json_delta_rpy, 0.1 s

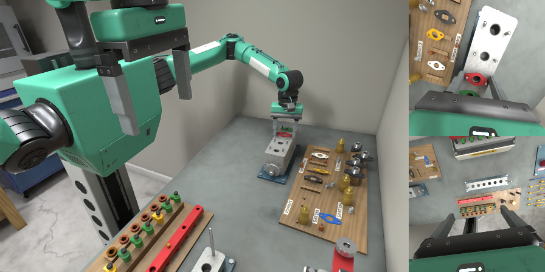R 465 -186 474, 0 0 -100, 0 -100 0, 110. L 522 415 119, 1 -5 -100, -99 -14 0, 60. Base. Camera 674 -411 592, -47 73 -50, 87 49 -9

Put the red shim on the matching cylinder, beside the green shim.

{"left": {"position": {"x": 0.1, "y": 0.6, "z": -0.7}, "grip": 0.49}}
